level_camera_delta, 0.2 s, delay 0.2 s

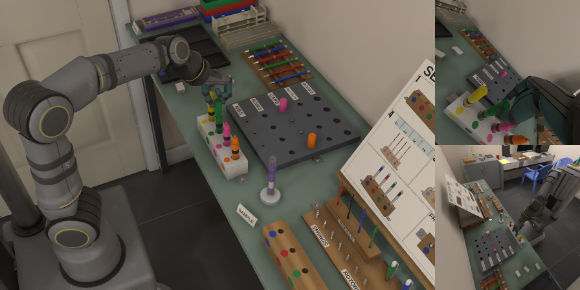R -27 751 864, 0 100 0, 92 0 39, 8, tips 13 24 104, 13 52 105, 6 37 58. Base. Camera 872, -3 72 69, 100 4 0

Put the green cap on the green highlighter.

R500515500500500500492t500503499i500497499m500500501 B500500500
